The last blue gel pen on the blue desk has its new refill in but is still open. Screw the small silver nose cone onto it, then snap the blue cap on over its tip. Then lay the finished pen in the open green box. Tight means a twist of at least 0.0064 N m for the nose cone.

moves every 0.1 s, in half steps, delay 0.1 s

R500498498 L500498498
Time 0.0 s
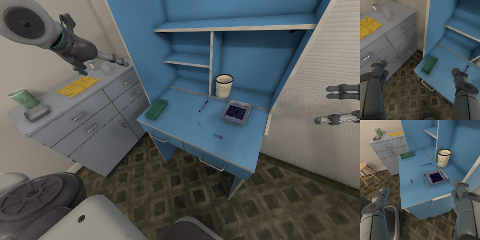C547 R586562310439552560573508568126t500425646i512574647m488574647e623579190 L426534360493571570600505506126t500575645i512426647m488426647e357519266

hold
hold
L498496496
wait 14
R498498498 L502500498t500499500i500501500m500501500
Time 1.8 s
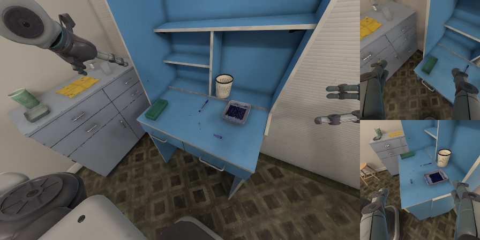C547 R586562310439552560573508568126t500425646i512574647m488574647e623579190 L426534360493571570600505506126t500575645i512426647m488426647e357519266

R488500501498504502500t500506500i500494500m500494500 L516512499498504500500t500494500i500506500m500506500
R476504505494506504500t500512500i500489500m500489500 L532528503494508502500t500488500i500512500m500512500
R468510511490510506500t500511500i500489500m500489500 L546542506492512502500t500489500i500511500m500511500
R461512514488512509500t500509499i500490499m500490499 L556552510490514502500t500491500i500511500m500511500
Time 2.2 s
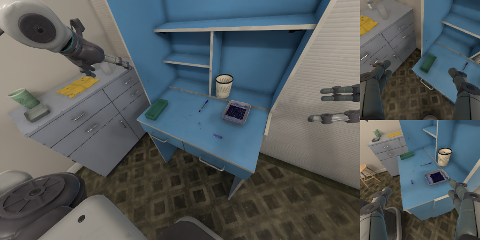C547 R581564311440553560576513564111t500436646i512563647m488563647e623580192 L433540362496573568600506500110t500564646i512437647m488437647e358519272

R457512514488512509500t500507500i500489500m500489500 L560556509490514502500t500493500i500511500m500511500
R457512514488512509500t500506500i500489500m500489500 L558554507490514502500t500495500i500511500m500511500
R457512514488514509500t500506500i500488500m500488500 L560554505490516502500t500494500i500511500m500511500
R457512514488514509500t500506499i500489497m500489497 L560556507490516502500t500493500i500511497m500511497
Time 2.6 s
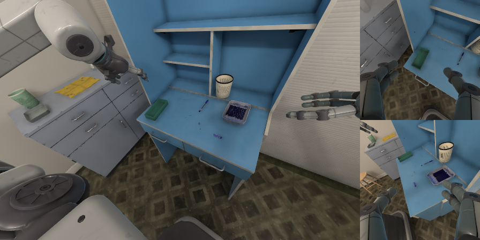C547 R573567314442554561580523556092t500443646i512552647m488552647e622581194 L444552363500578562599508490092t500557646i512449647m488449647e360521283

R459512514488514509500t500507499i500489492m500489492 L558554509490516502500t500492499i500511492m500511492e530560589
R459512514488512511500t500508500i500487486m500487486 L560556507490516502500t500492500i500512487m500512487e538598600
R462510512490510508500t500509497i500488487m500488487 L552550506490514502500t500492497i500512487m500512487
R470508509490510506500t500509494i500489492m500489492 L540540506492510502500t500491494i500511492m500511492e554636580
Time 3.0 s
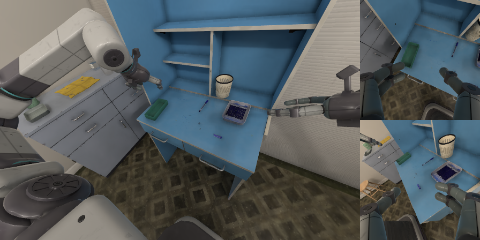C547 R563571318445557561583534544062t500454645i512533634m488533634e620583201 L459566366506583555597508476063t500547645i512467634m488467634e369541306

R468508507490510506500t500509490i500490497m500490497 L542540504492510502500t500491490i500510496m500510496
R464510510490510506500t500512487i500494499m500494499 L550544504492512502500t500489487i500506499m500506499
R460512512490512508500t500511490i500494499m500494499 L558552505492514502500t500489490i500506500m500506500
R459512514488514509500t500508495i500495500m500495500 L562556507490516502500t500491494i500505500m500505500
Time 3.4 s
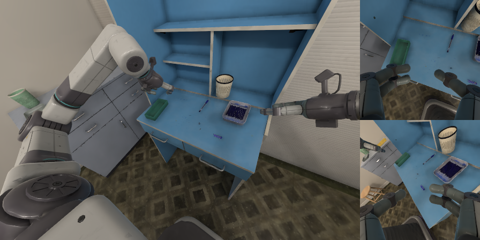C547 R555573321447559561584541534038t500468631i512524631m488524631e618585206 L470577368510587548594508467039t500532631i512476631m488476631e381563318

R457514514488514509500t500506499 L562556507490516504500t500494498i500505500m500505500
R459512514488512509500t500505500i500498500m500498500 L560554507490514504500t500495500
R459512514488512511500t500506500 L562556507490514502500t500495500
R459512514488514509500t500504499i500499499m500499499 L560554509490516502500i500501499m500501499
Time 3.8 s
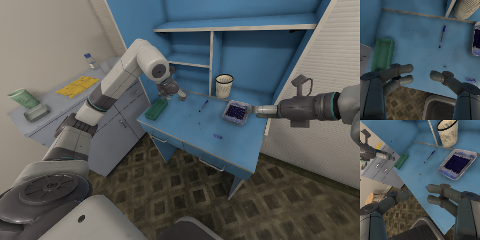C547 R547576324448561560584549523029t500475630i512520631m488520631e615587211 L482588370512591540590507457028t500526630i512481631m488481631e390571323

R457514514488514509500t500506498i500496499m500496499 L559556511490516502500t500494498i500504498m500504498
R459512514488514509500t500500499i500499500m500499500e482506535 L559556515488514503500t500497500i500500499m500500499
R459512514488512509500t500503499i500498499m500498499e481504533 L557558518486512505500t500497499i500502499m500502499
R459512514488512509500t500500501i500502500m500502500 L555558522484510507500t500500501i500498501m500498501
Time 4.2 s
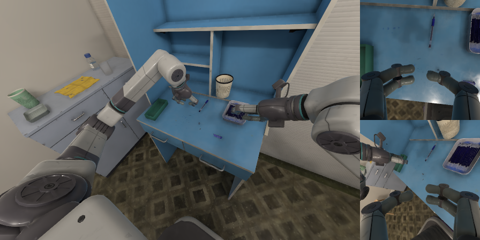C547 R538580327451563560583556509022t500479628i512518630m488518630e611589219 L495602373513595530585505447021t500520629i512482629m488482629e402579327

R459512514488512509500t500500501i500502501m500502501 L549556530482508509500
R457512514488514511500i500502501m500502501 L544558538478506511500t500500501
R459512514488514509500 L538556544476502511500
R464512512488512507500 L528546541480500511500
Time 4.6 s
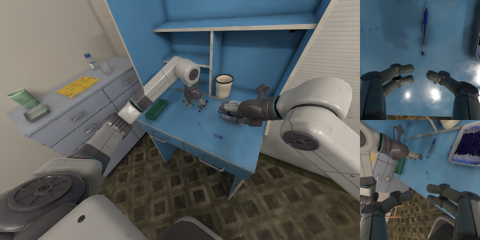C547 R528583331452565558579562496024t500479629i512520631m488520631e605591226 L505615381507599513581502442022t500520630i512481630m488481630e418583330

R470508507492510506500 L521536533484500511500
R478504505494506506500 L515524523488500507500
R486500503496504504500 L511516516492500504500
R494500498 L504506508
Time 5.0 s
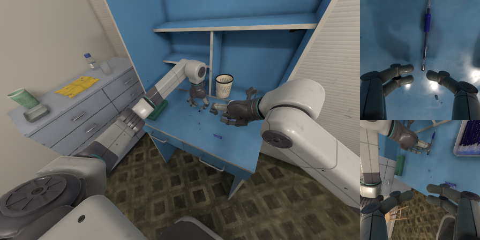C548 R524592332451567556575565488024t500479629i512520631m488520631e603599232 L510630387500600500583500444022t500520630i512481630m488481630e436588330

R498498498
hold
L500496496500500500500
R500498496
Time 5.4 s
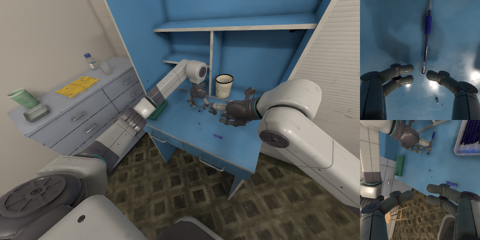C547 R521586333453567557575565486024t500479629i512520631m488520631e599593231 L510624389500600500581500442022t500520630i512481630m488481630e434581333

hold
L500496498
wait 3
R502494496 L500494496
L500492496
hold
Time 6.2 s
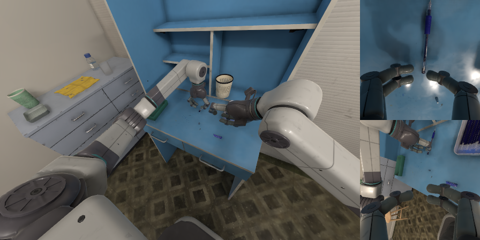C547 R522586333453567557575565486024t500479629i512520631m488520631e599593231 L510624388500600500581500442022t500520630i512481630m488481630e434581333

R500496496
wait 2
L502498498
L506500498
L510502498
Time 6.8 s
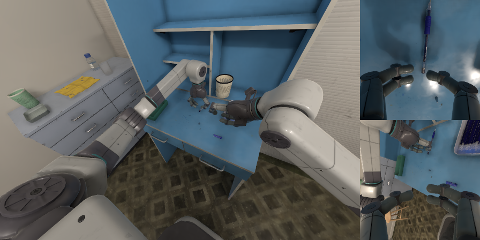C547 R522585333453567557575565486024t500479629i512520631m488520631e599593231 L510624389500600500581500442022t500520630i512481630m488481630e434581333

L510502498
L510502496
L510502496
L508504498
